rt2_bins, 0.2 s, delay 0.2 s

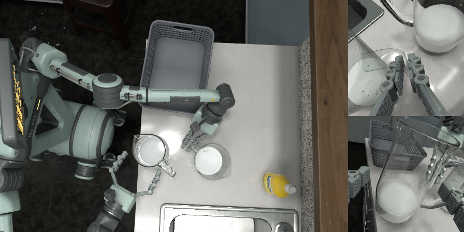R 508 -65 140, 29 92 -25, 96 -27 11, 116. L 643 17 84, -30 -64 -71, -91 42 0, 9. Camera 602 -30 1066, -3 14 -99, 98 20 0

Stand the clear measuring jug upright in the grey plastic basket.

0 115 97 134 128 128 128 0 125 135 153 127 127 132 255
